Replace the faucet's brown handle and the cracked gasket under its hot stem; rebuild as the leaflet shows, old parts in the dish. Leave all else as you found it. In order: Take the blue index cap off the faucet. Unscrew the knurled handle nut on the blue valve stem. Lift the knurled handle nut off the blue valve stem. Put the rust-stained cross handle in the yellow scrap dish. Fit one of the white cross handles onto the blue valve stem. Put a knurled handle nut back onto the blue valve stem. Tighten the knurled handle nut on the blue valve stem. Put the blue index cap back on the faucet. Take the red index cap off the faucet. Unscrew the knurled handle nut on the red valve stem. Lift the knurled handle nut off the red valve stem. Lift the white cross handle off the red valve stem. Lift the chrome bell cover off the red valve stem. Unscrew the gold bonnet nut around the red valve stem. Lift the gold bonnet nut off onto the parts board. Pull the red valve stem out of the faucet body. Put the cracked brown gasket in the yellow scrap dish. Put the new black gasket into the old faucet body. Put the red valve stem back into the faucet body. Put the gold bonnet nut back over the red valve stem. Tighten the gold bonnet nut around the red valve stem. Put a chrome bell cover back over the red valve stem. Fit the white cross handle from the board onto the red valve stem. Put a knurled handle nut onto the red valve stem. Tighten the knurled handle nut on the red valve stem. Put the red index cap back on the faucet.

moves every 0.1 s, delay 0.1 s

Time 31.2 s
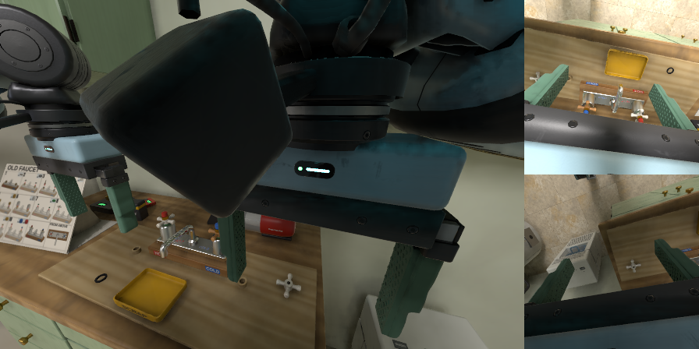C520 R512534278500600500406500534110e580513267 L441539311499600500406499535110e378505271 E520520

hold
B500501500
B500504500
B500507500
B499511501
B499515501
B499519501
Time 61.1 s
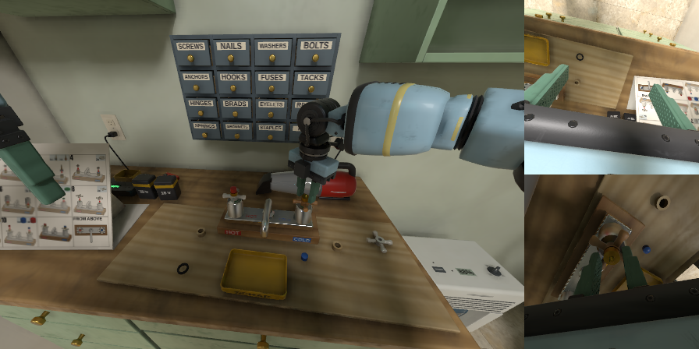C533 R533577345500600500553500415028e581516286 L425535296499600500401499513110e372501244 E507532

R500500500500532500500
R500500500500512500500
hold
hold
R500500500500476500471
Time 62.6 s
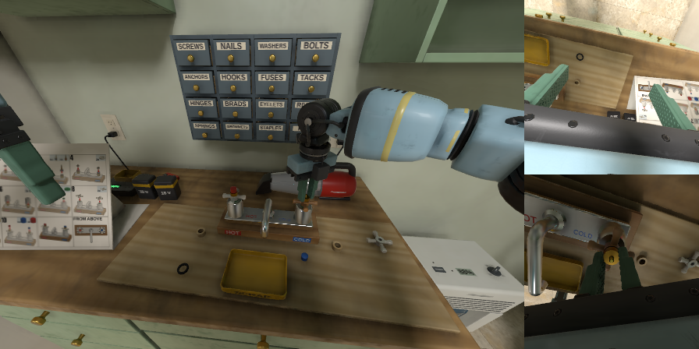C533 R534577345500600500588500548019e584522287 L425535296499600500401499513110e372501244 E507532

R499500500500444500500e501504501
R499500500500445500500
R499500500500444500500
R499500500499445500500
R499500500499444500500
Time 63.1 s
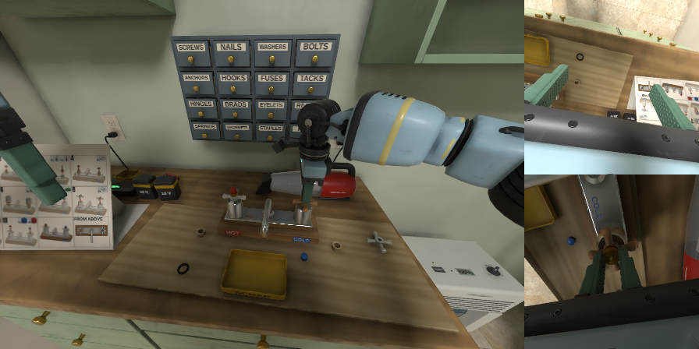C533 R534577345500600500503500600019e585526288 L425535297499600500401499513110e371501244 E507532

R499500500500444500500
R499500500500444500500
R499500500499444500500
R499500500499444500500e500503500
R499500500500444500500
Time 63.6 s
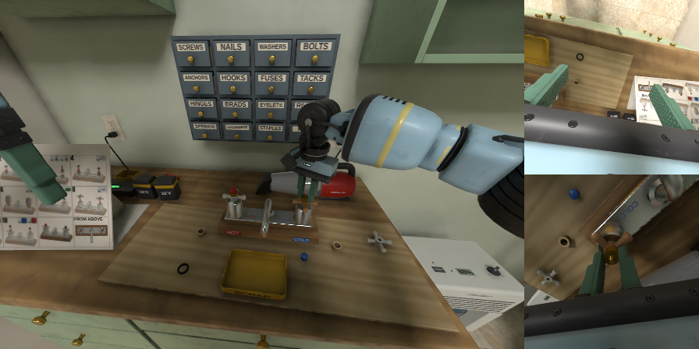C533 R534577345500600500415500553019e585529289 L425535297499600500401499513110e371501244 E507532

R499500500500444500500
R499500500500444500500
R499500500500452500515
R499500500500491500509
R500500500500532500500e500495499
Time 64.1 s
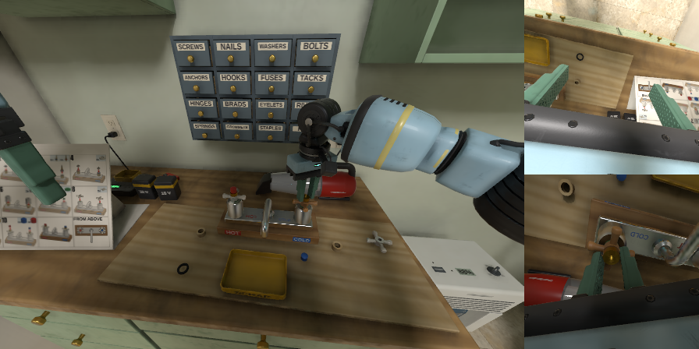C533 R533577345500600500406500465031e586531290 L425535296499600500401499513110e372501244 E507532

R500500500500552500500
R500500500500556500500
R500500500500556500500
R500500500500555500500
R500500500500556500500e500494498
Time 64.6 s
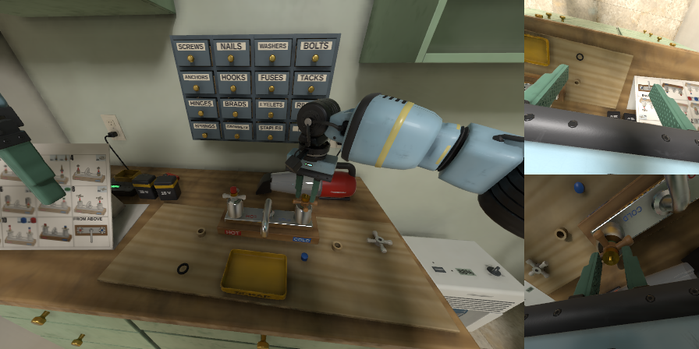C533 R533577345500600500418500557028e585529289 L425535296499600500401499513110e372501244 E507532

R501500500500555500500
R500499500500555500500
R500500500500556500500
R500500500501556500500e500492498
R500500500501555500500
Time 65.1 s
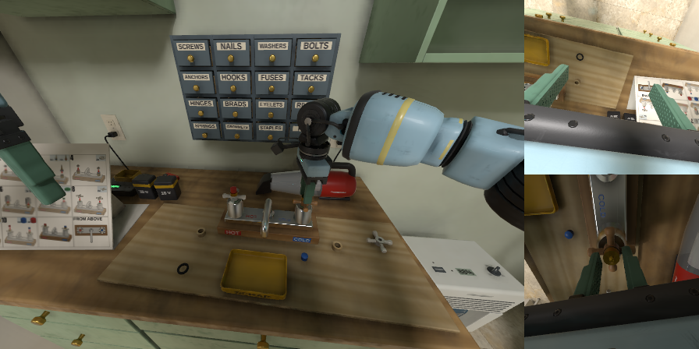C533 R533577345500600500507500600028e585527289 L425535296499600500401499513110e372501244 E507532

R500499500500556500500
R500501500500556500500
R500500500501556500500e498490497
R500500500500555500500
R500499500500556500500
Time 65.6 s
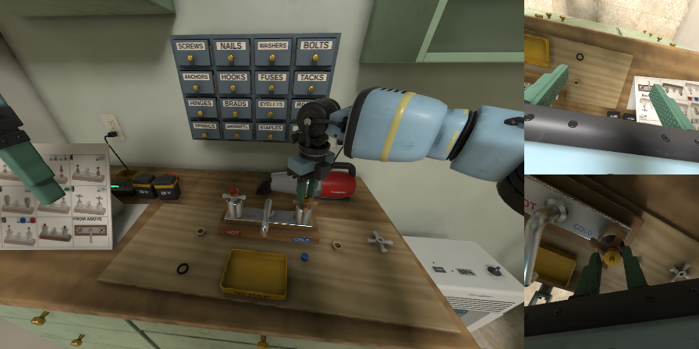C533 R533577345500600500590500544028e584522287 L425535296499600500401499513110e372501244 E507532

R500499500501555500500
R501500500501556500500
R501500500500556500500
R500500500500555501500e496491498
R500500500500555500500
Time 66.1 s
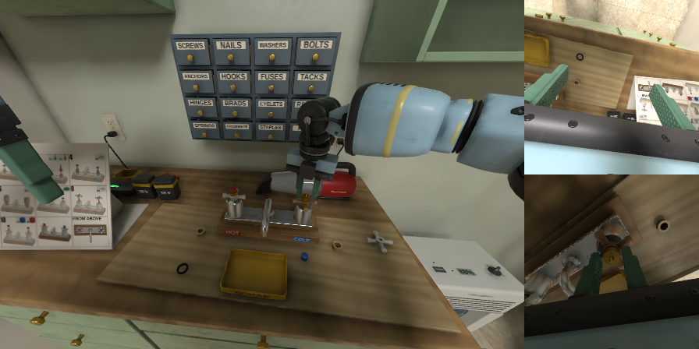C533 R533577345500600500583500444028e583518286 L425534296499600500401499513110e372501244 E507532

R500499500500555500500
R500501500500552500500
R500500500501533500500
hold
hold
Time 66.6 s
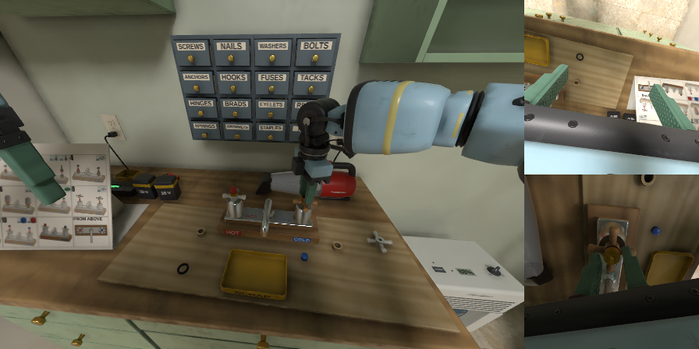C533 R533577345500600500517500401028e581515285 L425535296499600500401499513110e372501244 E507532

hold
R500500500499477500472
R500500500499454500500
R500500500500445500500e503507503
R500500500500444500500
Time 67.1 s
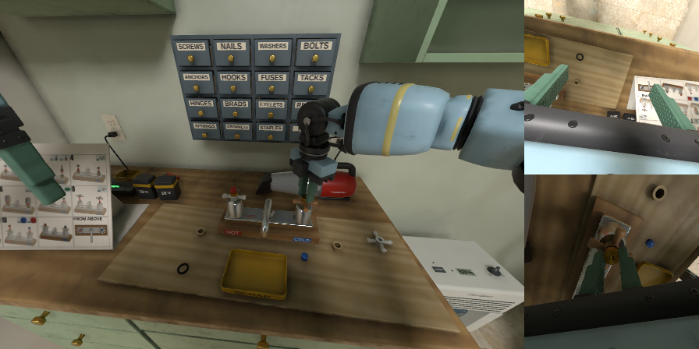C533 R533577345500600500557500418020e582516286 L425535296499600500401499513110e372501244 E507532

R500500500500444500500
R500500500500444500500
R500500500500444500500
R500501500500444500500e503507502
R500501500500445500500
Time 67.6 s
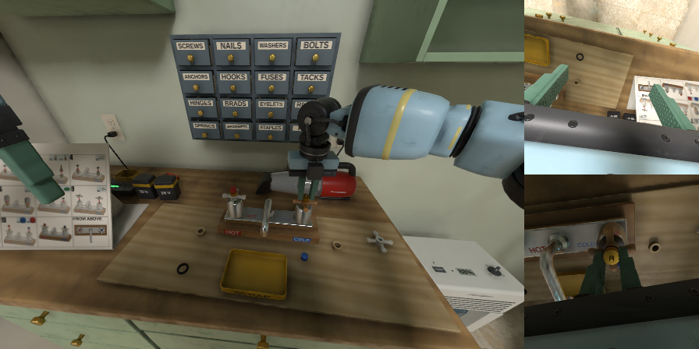C533 R533577345500600500600500508019e584521287 L425535296499600500401499513110e372501244 E507532

R500501500500444500500
R500501500499444500500
R499501500499445499500
R499501500500445500500e500504501
R499501500500444500500
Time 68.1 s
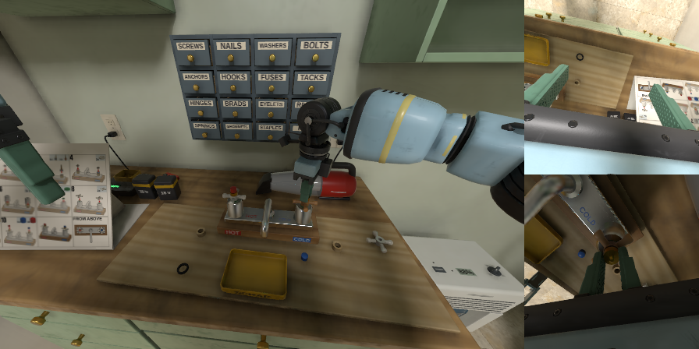C533 R533576345500600500543500590019e585525288 L425535296499600500401499513110e372501244 E507532

R499501500500444500500
R499501500499444500500
R499501500499444500500
R499501500500445500500
R499501500500445500500e501502500
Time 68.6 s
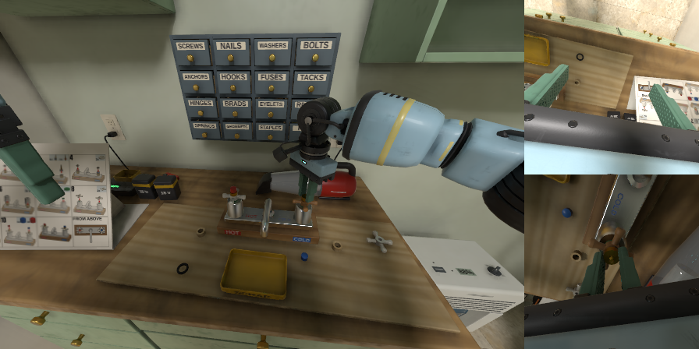C533 R533576345500600500452500588019e585527289 L425535296499600500401499513110e372501244 E507532

R499501500499444500500
R499501500499444500500
R499501500499444500500
R499501500500444500500
R499501500500452500515
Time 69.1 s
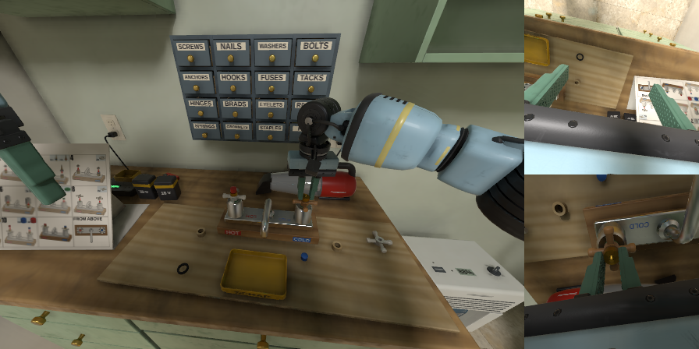C533 R534577345500600500400500493019e585530289 L425535296499600500401499513110e372501244 E507532

R499501500500490500509
R500501500500531500500
R500500499500550500500e500495499
R500500500500554500500
R500499500500554500500
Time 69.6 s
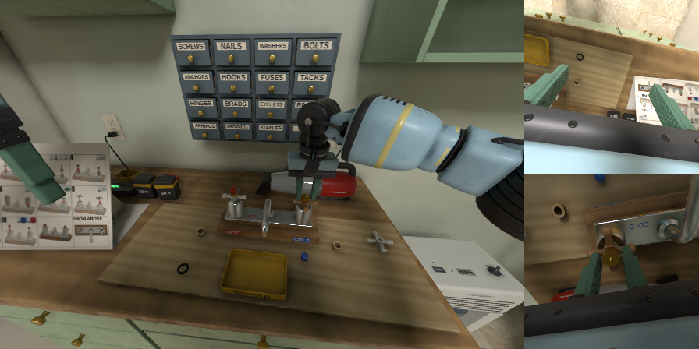C533 R533577345500600500401500516028e585530289 L425535296499600500401499513110e372501244 E507532

R500500500500553500500e500494498
R500500500500554500500
R500500500500554500500
R500500500501554500500
R500500500501554500500
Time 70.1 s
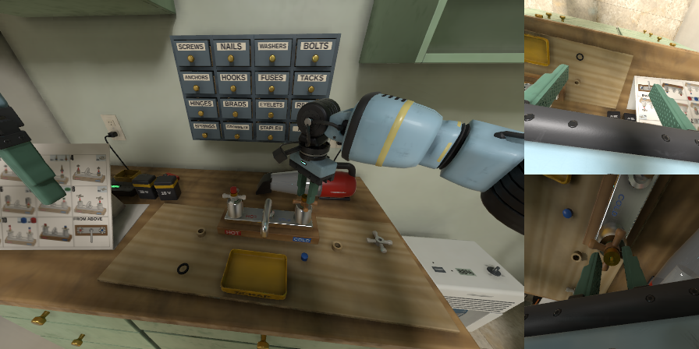C533 R533577345500600499461501592028e585528289 L425535296499600500401499513110e372501244 E507532

R500500500500554500500e499492498
R500500500500554500500
R500499501501554500500
R500500500500553500500
R501500500500554500500
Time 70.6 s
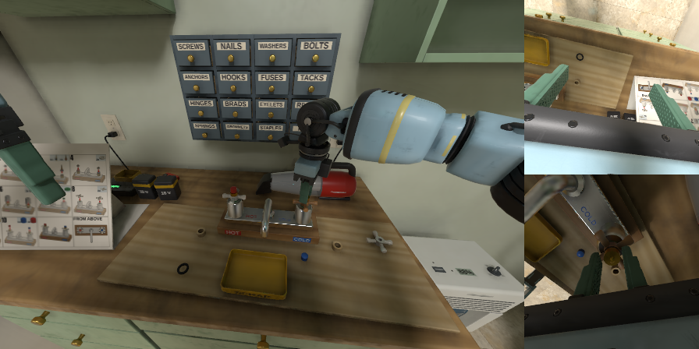C533 R533577345500600500557500582028e585524288 L425535296499600500401499513110e372501244 E507532

R500500500501554500500e498490497
R500500500501554500500
R500500500500553500500
R500499500500554500500
R500500500500554500500
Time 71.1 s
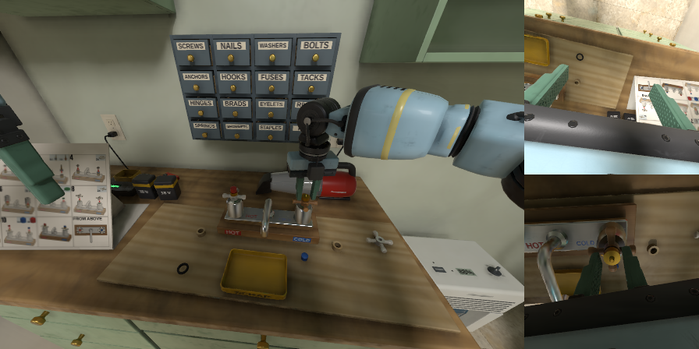C533 R533577345500600500600500495028e583520287 L425535296499600500401499513110e372501244 E507532

R501500500501554500500
R500500500501554500500
R500500500500554500500e495489496
R500500500500550501500
R500499500500531500500
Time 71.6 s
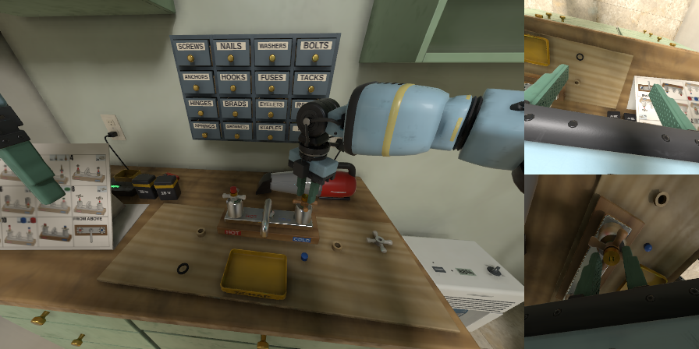C533 R533577345500600500549500413028e581517286 L425535296499600500401499513110e372501244 E507532

R500501500500511500500
hold
hold
R500499500500477500472
R500500500500455500500
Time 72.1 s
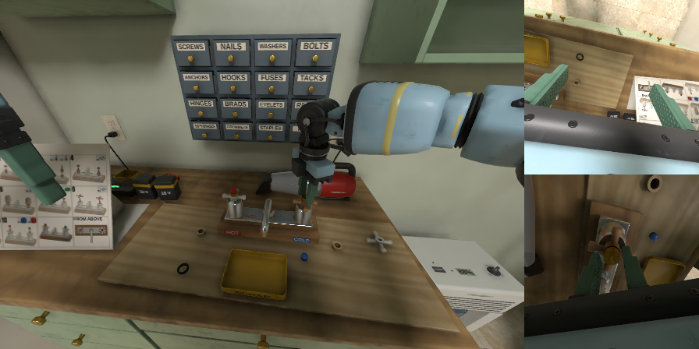C533 R533577345500600500536500407028e581515285 L425535296499600500401499513110e372501244 E507532

R501500500499447500500
R500501500500447500500
R500501500500446500500
R500501500500446500500
R500501500500446500500
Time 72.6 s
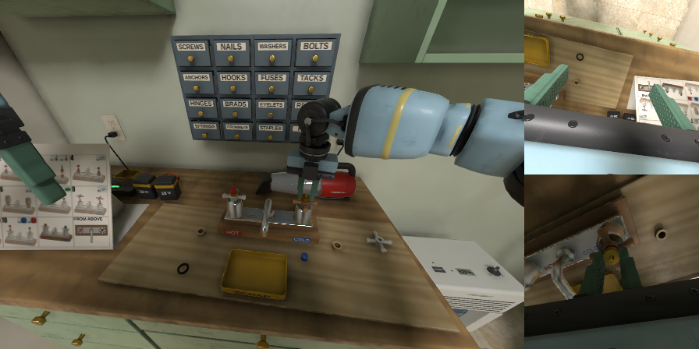C533 R533577345500600500598500479021e583520287 L425535296499600500401499513110e372501244 E507532

R500501500500446500500e500505503
R500501500500446499500
R499501500500446500500
R499501500500446500500
R499501500500446500500
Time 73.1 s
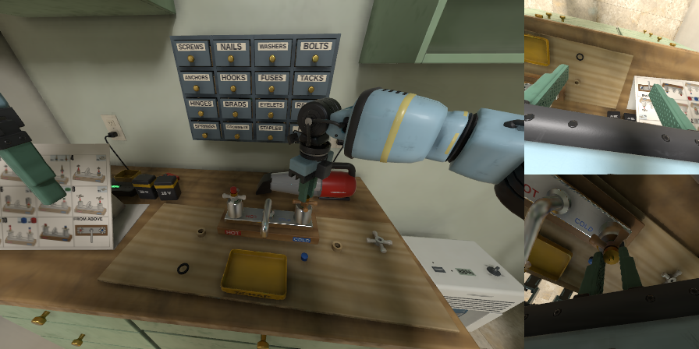C533 R534577345500600500570500571021e584523288 L425535297499600500401499513110e372501244 E507532

R499501500499445500500
R499501500499446500500
R499501500500446500500e500502501
R499501500500446500500
R499501500499446500500
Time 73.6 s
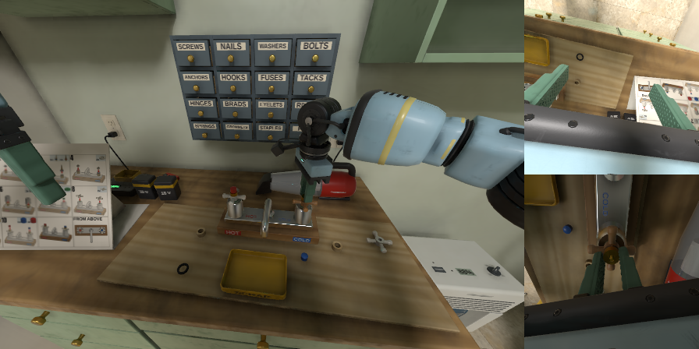C533 R534576345500600500476500597021e585526288 L425535296499600500401499513110e372501244 E507532

R499501500499446500500
R499501499500445500500
R499501499500446500500
R499501499499446500500
R499501499499446500500
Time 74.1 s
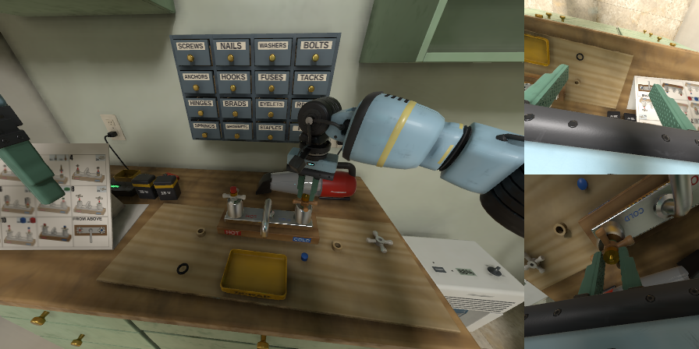C533 R534576345500600500409500541021e586529289 L425535296499600500401499513110e372501244 E507532

R499501500500446500500
R499500500500449500500e499502501
R500499499499468500500
R500498499500489500500
R499498500500498500500
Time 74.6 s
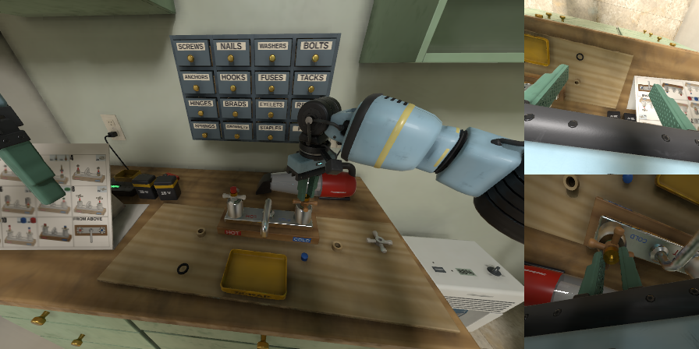C533 R534576345500600500411500455021e586531289 L425535296499600500401499513110e372501244 E507532

hold
hold
R500500500
R500498500
R500487500
R501473498500501500500
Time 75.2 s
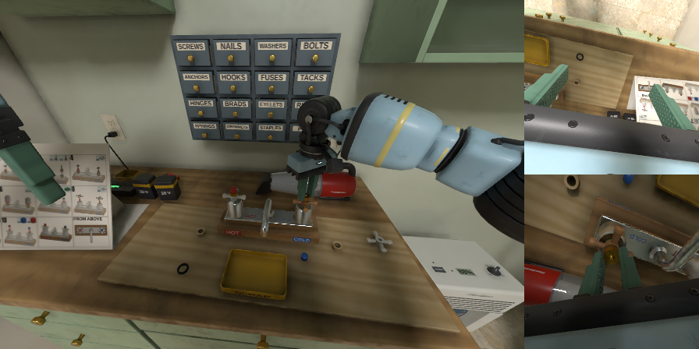C533 R533576345500600500411500455021e585531290 L425535296499600500401499513110e372501244 E507532

R504464491500506500500
R509465482500511500500
R515484470500513500500
R519509461500513500500e541499484
R519531462499513500500e541509485
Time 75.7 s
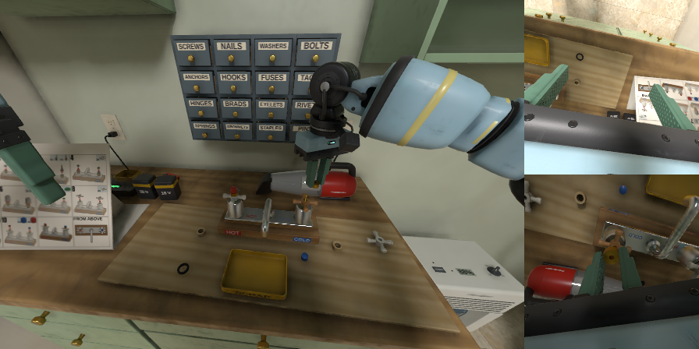C533 R537561338500600501406500467021e591524286 L425535296499600500401499513110e372501244 E507532

R516542468499513500500e533515488
R512551476498513500500
R508553482499514500500
R506554487500514500500
R505553491500513500500
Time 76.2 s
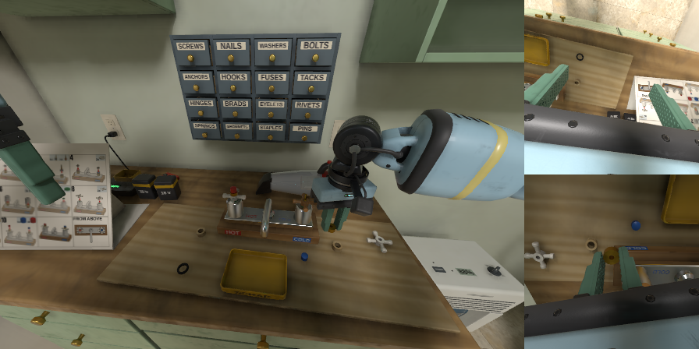C533 R544584322501600500400500492021e608532279 L425535296499600500401499513110e372501244 E507532

R502545495500512501500
R501533497500512501500e502512500
R500517499500508500500e501506500
R500505500e499502501
hold
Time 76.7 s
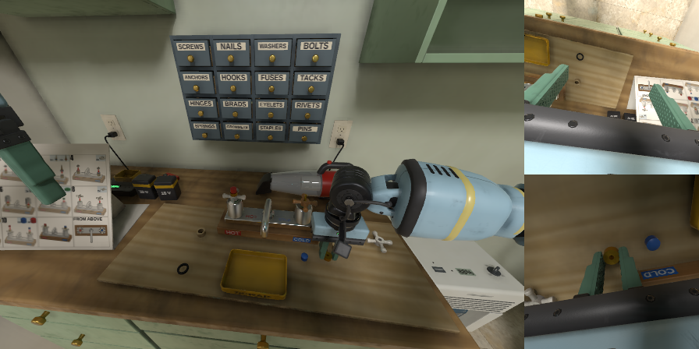C533 R546604319500600500401500513021e611542279 L425535296499600500401499513110e372501244 E507532

hold
R500503500
R500507500
R500508500
R500506500
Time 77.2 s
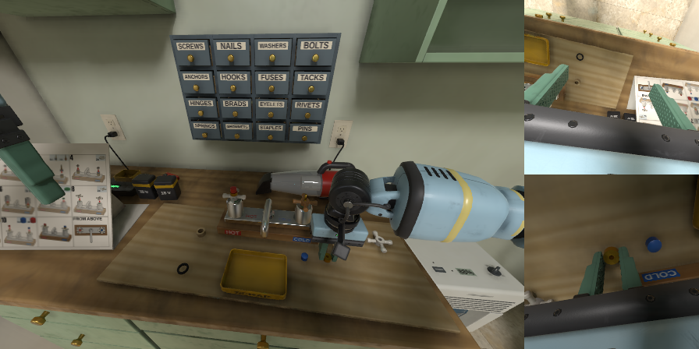C533 R546606319500600500401500513021e611542280 L425535296499600500401499513110e372501244 E507532

R500503500
hold
hold
R500500500500500500515
R500500500500500500513
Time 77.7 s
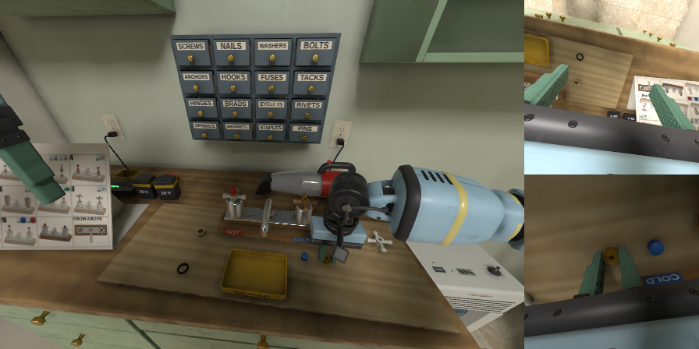C533 R546607319500600500401500513021e610543280 L425535296499600500401499513110e372501244 E507532

hold
hold
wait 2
R500489500
R500476501500500500540
R499462502501500500540
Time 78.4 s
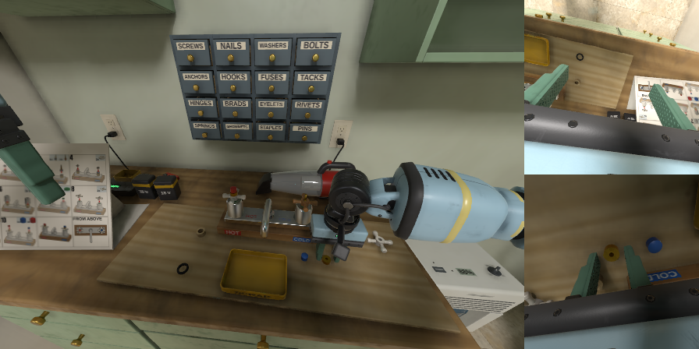C533 R546606319500600500401500513034e611542279 L425535296499600500401499513110e372501244 E507532

R499455503502500500540
R498450505503500500500e497474497
R497450508503500499500e494473498
R494452512503500499500e489476501
R492454516502500500500e484478503
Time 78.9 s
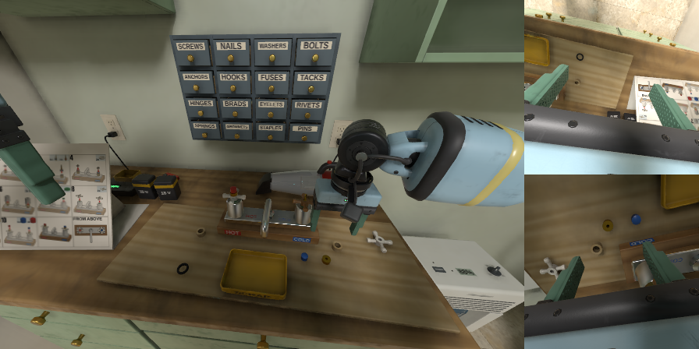C533 R545579322501600504401500513080e609530278 L425535296499600500401499513110e372501244 E507532

R489457523503500500500
R487464528503500499500
R484478534503500499500
R482495538503501499500
R484518533503501499500
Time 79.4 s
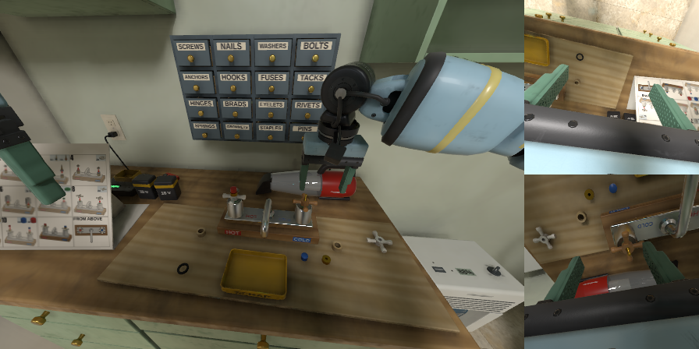C533 R538561337501600509401500513080e597521283 L425535296499600500401499513110e372501244 E507532

R489534524504500500500
R495535514504500500500
R498528506503500500500
R499515502502500500500
R500506500
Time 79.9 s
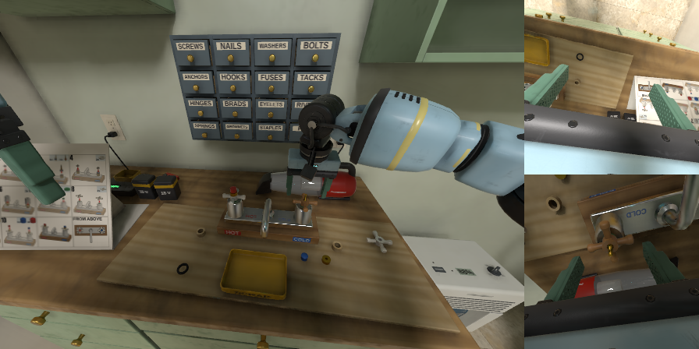C533 R533575346502599514401500514080e589528288 L425535296499600500401499513110e372501244 E507532

hold
hold
R500503499500499500500
R500506498500498500500
R500509498500498500500
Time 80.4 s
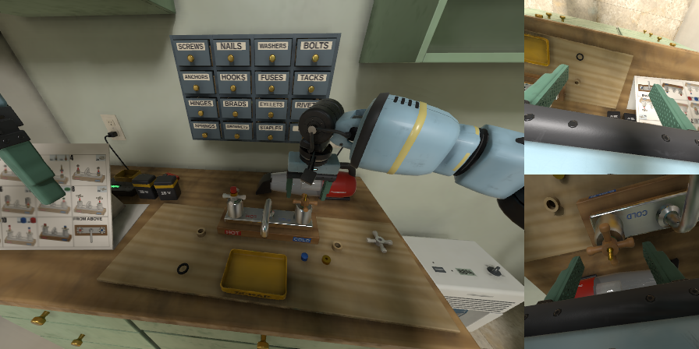C533 R533577346502599515401500513080e590529288 L425535296499600500401499513110e372501244 E507532

R500510499
R500510499
R501509500
Re500499500
R500502500
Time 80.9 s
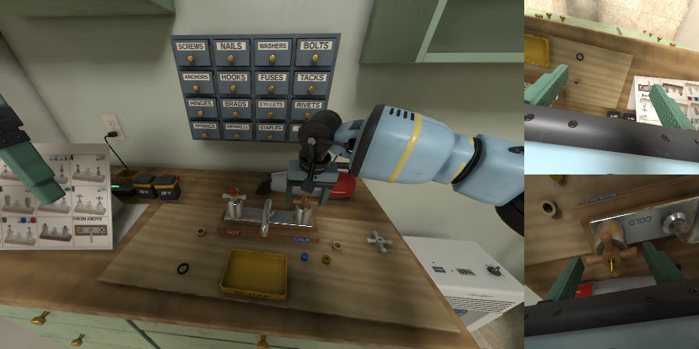C533 R534582345502599514401500512080e591531288 L425535296499600500401499513110e372501244 E507532

hold
R500500500500500500481
hold
hold
hold
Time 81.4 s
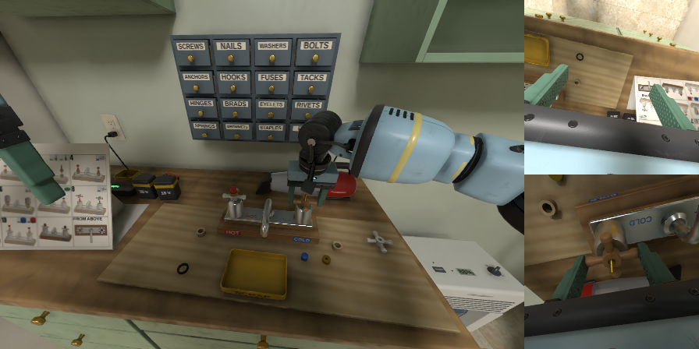C533 R534582345502599515401500512067e591531288 L425535296499600500401499513110e372501244 E507532

hold
R500500500500500500492
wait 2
R500489500
R500478500
R499466500
R499460499
R494455493
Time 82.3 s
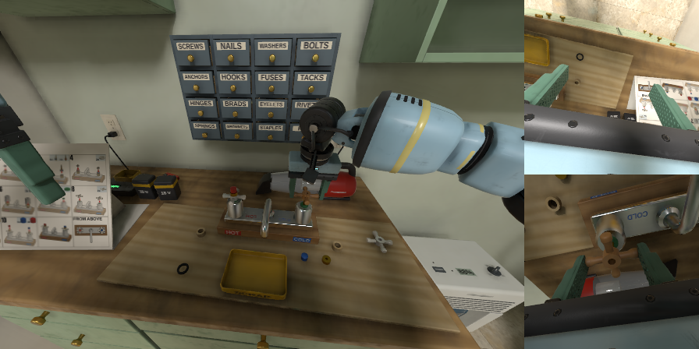C533 R534573345502599515401500512067e590527287 L425535296499600500401499513110e372501244 E507532

R487456485
R478467474
R471482464500501500500e493483495
R468499460e494489497
R468510459e493495500
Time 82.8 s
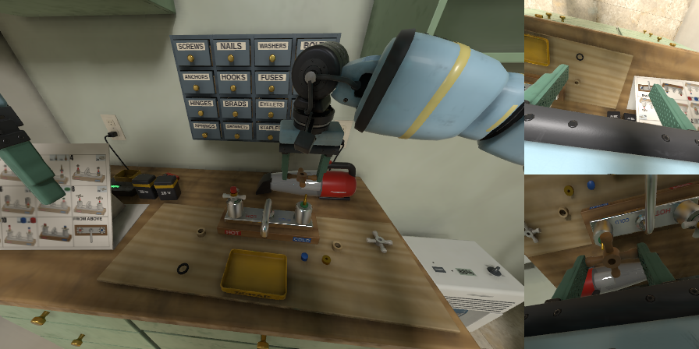C533 R525555335502599515401500512067e586516284 L425535296499600500401499513110e372501244 E507532

R470520461
R472527464
R475535468
R478540471
R482544476
